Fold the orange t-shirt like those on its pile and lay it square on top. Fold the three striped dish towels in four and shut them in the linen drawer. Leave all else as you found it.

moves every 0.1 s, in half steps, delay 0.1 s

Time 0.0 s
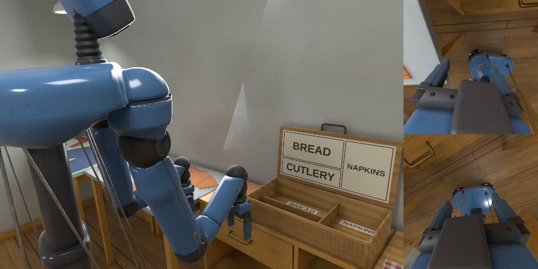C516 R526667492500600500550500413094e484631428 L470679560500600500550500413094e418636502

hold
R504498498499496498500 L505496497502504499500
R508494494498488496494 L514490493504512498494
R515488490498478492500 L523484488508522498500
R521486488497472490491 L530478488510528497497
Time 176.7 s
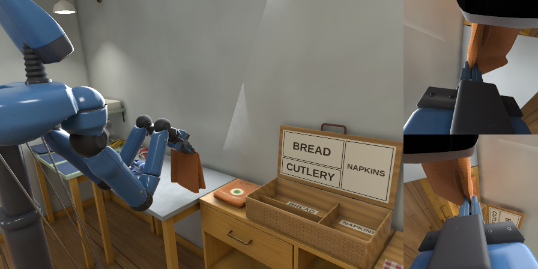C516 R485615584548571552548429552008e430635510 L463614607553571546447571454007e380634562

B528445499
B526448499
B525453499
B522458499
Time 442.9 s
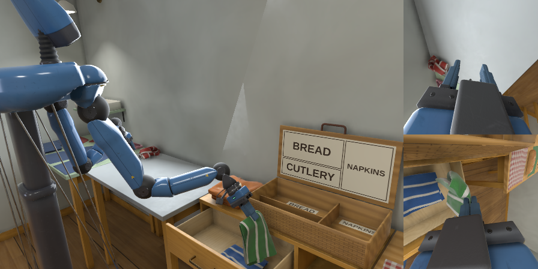C516 R544664505552576462554436445006e434627519 L374646694518591538432540438049e331632611

R500544500e498542501 L500544500e498542496
R500542500e500542500 L500542500e499542498
R500530500e500536500 L500528500e501536502
Re500518500 L500510500e501518502
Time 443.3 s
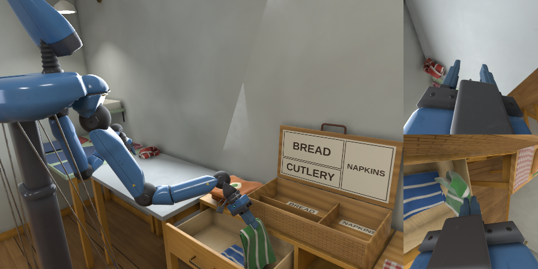C516 R544675505552576462554436445006e434638519 L374656694518591538432539438049e331643611

hold
hold
hold
hold
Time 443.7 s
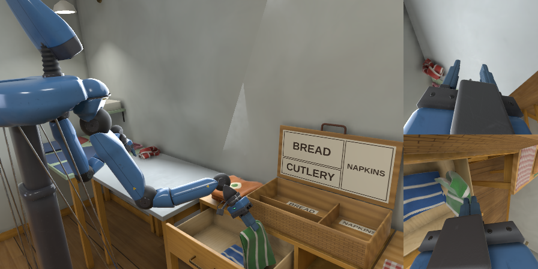C516 R544675505552576462554436445006e434638519 L374657694518591538432540438049e331644611

hold
hold
hold
hold
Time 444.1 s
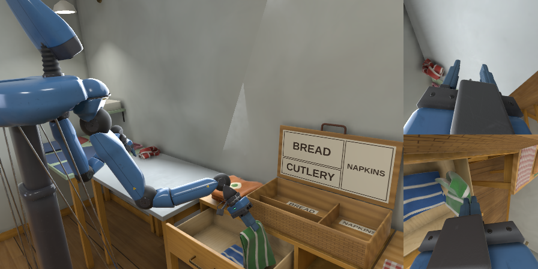C516 R544675505552576462554436445006e434638519 L375657694518591538432539438049e331644611

hold
hold
hold
hold
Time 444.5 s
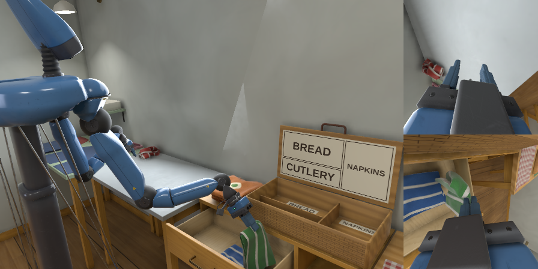C516 R544675505552576462554436445006e434638519 L374657694518591538432539438049e331644611

hold
hold
hold
hold
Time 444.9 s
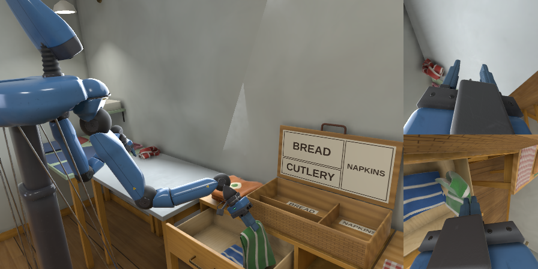C516 R544675505552576462554436445006e434638519 L374657694518591538432539438049e331644611

hold
hold
hold
hold
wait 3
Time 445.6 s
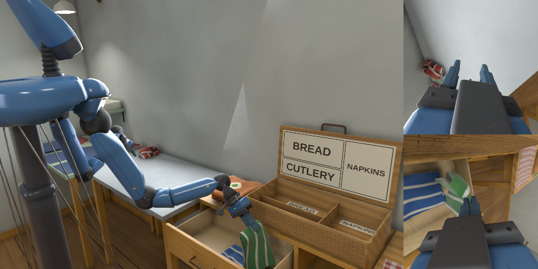C516 R544675505552576462554436445006e434638519 L374657694518591538432539438049e331644611

hold
hold
hold
hold
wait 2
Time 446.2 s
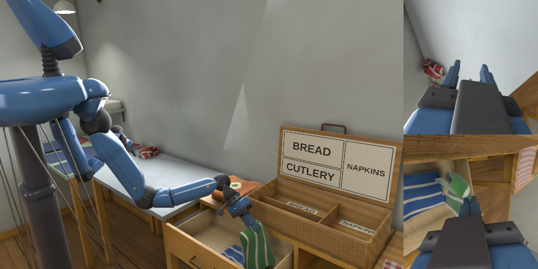C516 R544675505552576462554436445006e434638519 L374657694518591538432539438049e331644611

hold
hold
hold
hold
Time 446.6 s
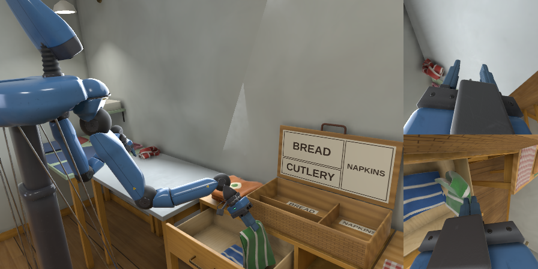C516 R544675505552576462554436445006e434638519 L374657694518591538432539438049e331644611

hold
hold
hold
hold
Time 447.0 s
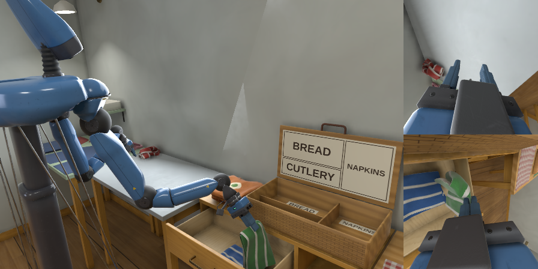C516 R544675505552576462554436446006e434638519 L374657694518591538432539438049e331644611

hold
hold
hold
hold
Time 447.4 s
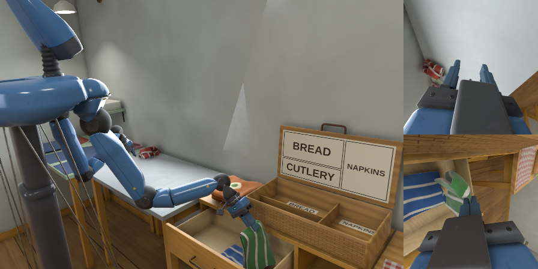C516 R544675505552576462554436445006e434638519 L374657694518591538432539438049e331644611

hold
hold
hold
hold
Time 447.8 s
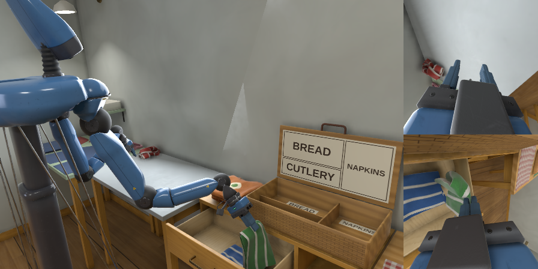C516 R544675505552576462554436445006e434638519 L374657694518591538432539438049e331644611

hold
hold
hold
hold
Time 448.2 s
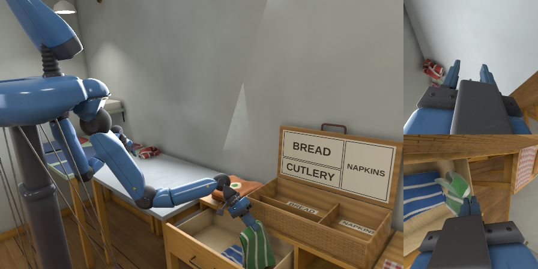C516 R544675505552576462554436445006e434638519 L374657694518591538432539438049e331644611

hold
hold
hold
hold
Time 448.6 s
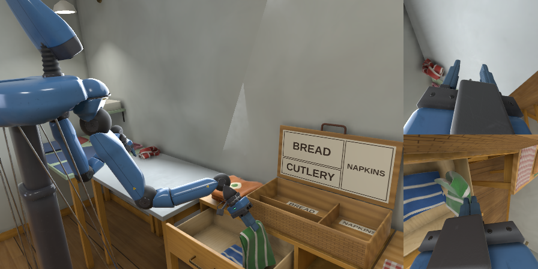C516 R544675505552576462554436445006e434638519 L374657694518591538432539438049e331644611

hold
hold
hold
hold
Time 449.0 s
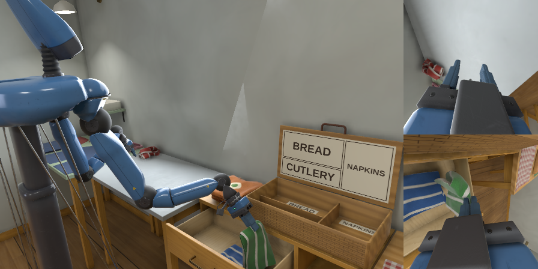C516 R544675505552576462554436445006e434638519 L374657694518591538432539438049e331644611

hold
hold
hold
hold
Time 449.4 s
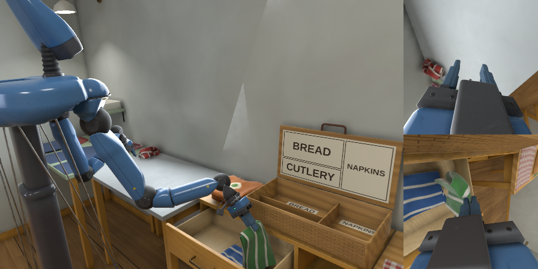C516 R544675505552576462554436445006e434638519 L374657694518591538432539438049e331644611

hold
hold
hold
hold
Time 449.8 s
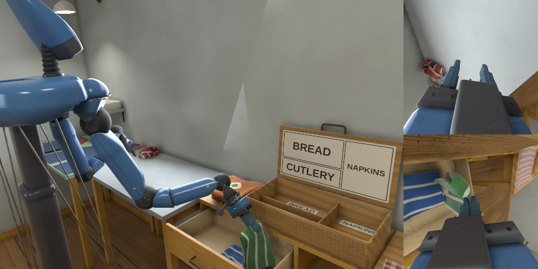C516 R544675505552576462554436445006e434638519 L374657694518591538432539438049e331644611

hold
hold
hold
hold
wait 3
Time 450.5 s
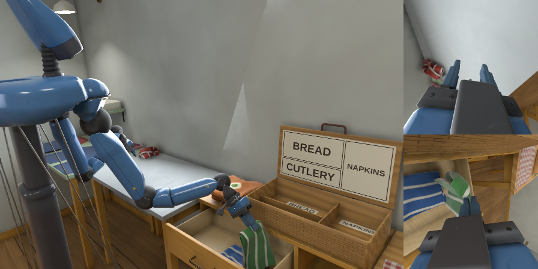C516 R544675505552576462554436445006e434638519 L374657694518591538432539438049e331644611

hold
hold
hold
hold
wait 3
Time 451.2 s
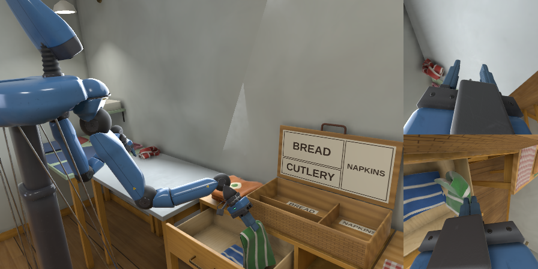C516 R544675505552576462554436445006e434638519 L374657694518591538432539438049e331644611

hold
hold
hold
hold
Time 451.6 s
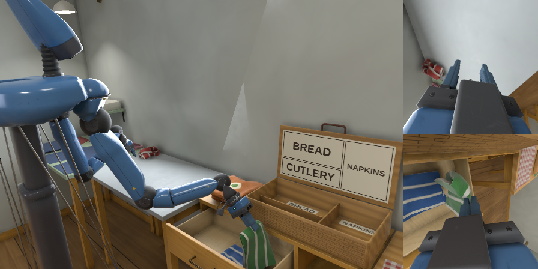C516 R544675505552576462554436445006e434638519 L374657694518591538432539438049e331644611

hold
hold
hold
hold
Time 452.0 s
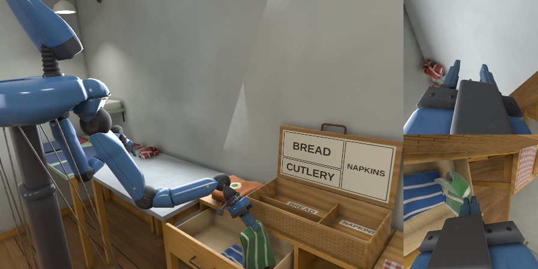C516 R544675505552576462554436445006e434638519 L374657694518591538432539438049e331644611

R505504493500502500500
R514508488
R520514486498502501500
R521520488498502501500
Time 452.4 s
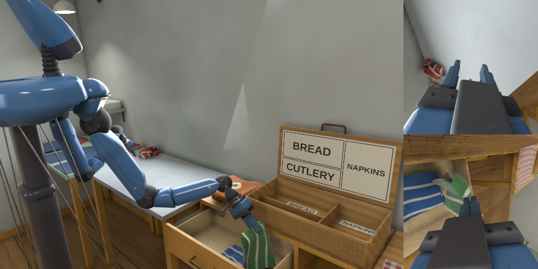C516 R546677503552576461553436445006e436637519 L374657694518591538432539438049e331644611

R504520504498502501500
R486514521498502501500
R476512528498502501500 L498500501
R475508530
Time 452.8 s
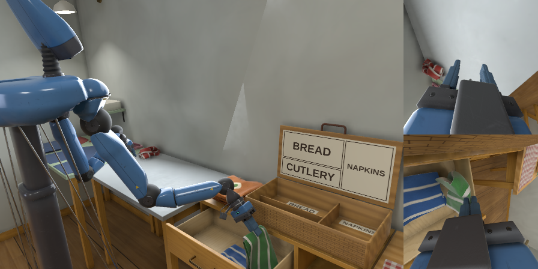C516 R545681506550576459553436445006e436637520 L375657694518591538432539438049e331644611

R474510529498502501500
R475516526497502499500
R477518525496500497500
R477518525497500499500
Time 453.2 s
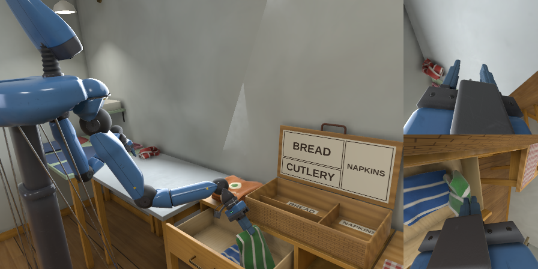C516 R539684512550575457552434446006e431639522 L374657694518591538432539438049e331644611

R478518522496502500500
R476522523495502498500
R478522522
R480522523496500497500
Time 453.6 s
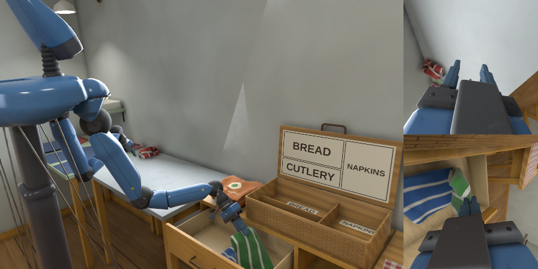C516 R535688517551573454551432447006e428640523 L374657694518591538432539438049e331644611

R479524521
R479526521496502497500
R479526521
R478526520497500499500
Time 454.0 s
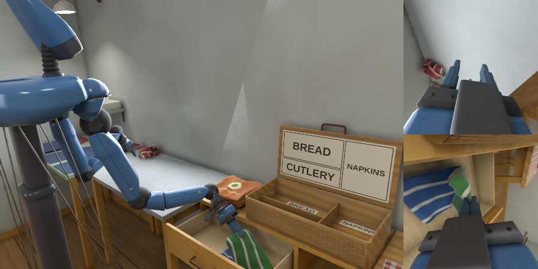C516 R530695522551571452549430449006e425641525 L374657694518591538432539438049e331644611

R480526519496500497500
R482528518496502497500
R485530519496500497500
R484530517496500497500
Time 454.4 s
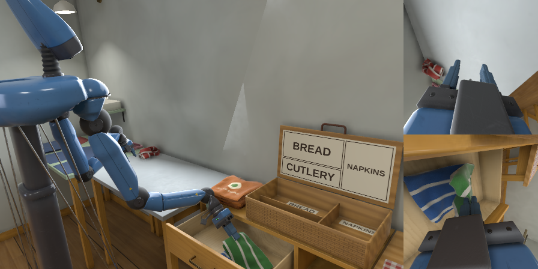C516 R526701526553569450548427451006e423642526 L374657694518591538432539438049e331644611

R483530515497502499500
R484530517497502499500
R486530516496500496500
R486532516496500496500
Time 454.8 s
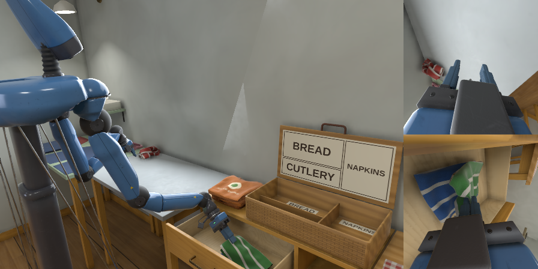C516 R523707530553567448546425452006e423641528 L374657694518591538432539438049e331644611

R486532516496500496500
R487530513496500496500
R489524510496500496500
R493516508
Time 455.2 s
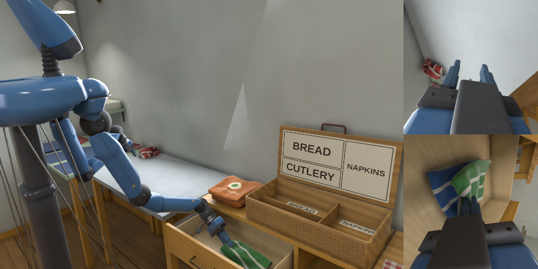C516 R519715533556562445543421455006e425640531 L374657694518591538432539438049e331644611

R496508504
hold
hold
hold
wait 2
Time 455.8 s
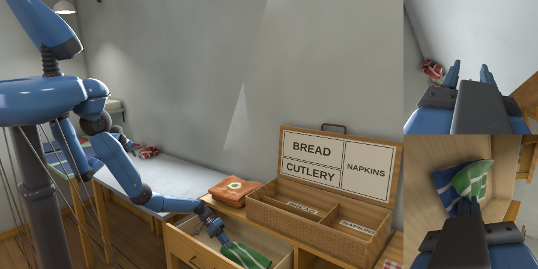C516 R519716533556562445543421455006e425640532 L374657694518591538432539438049e331644611

hold
hold
hold
hold
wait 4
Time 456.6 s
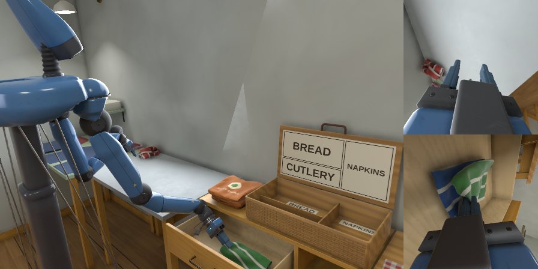C516 R519716533556562445543421455006e425640532 L374657694518591538432539438049e331644611

hold
hold
hold
hold
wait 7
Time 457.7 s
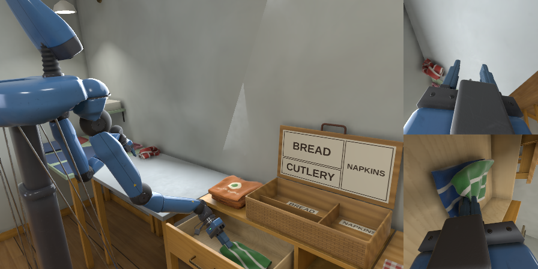C516 R519716533556562445543421455006e425640532 L374657694518591538432539438049e331644611

hold
hold
hold
hold
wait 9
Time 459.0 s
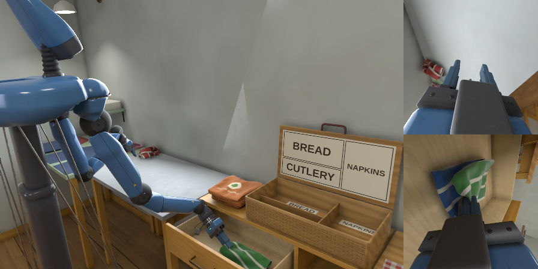C516 R519716533556562445543421455006e425640532 L374657694518591538432539438049e331644611

hold
hold
hold
hold
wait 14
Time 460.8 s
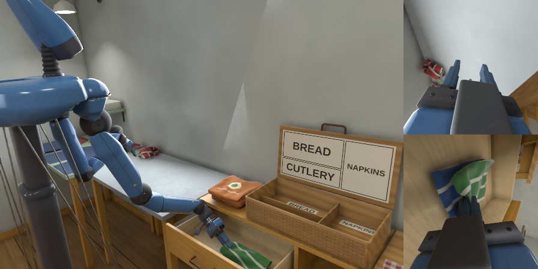C516 R519716533556562445543421455006e425640532 L374657694518591538432539438049e331644611

hold
hold
hold
hold
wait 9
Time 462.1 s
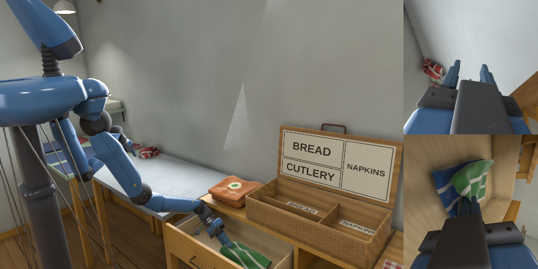C516 R519716533556562445543421455006e425640532 L374657694518591538432539438049e331644611

hold
hold
hold
hold
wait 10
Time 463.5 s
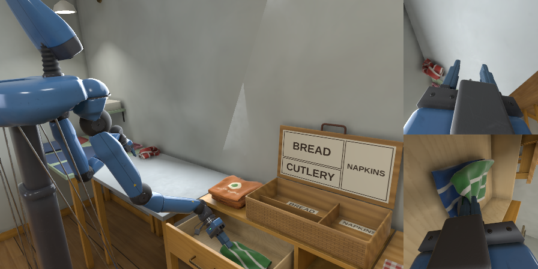C516 R519716533556562445543421455006e425640532 L374657694518591538432539438049e331644611

hold
hold
hold
hold
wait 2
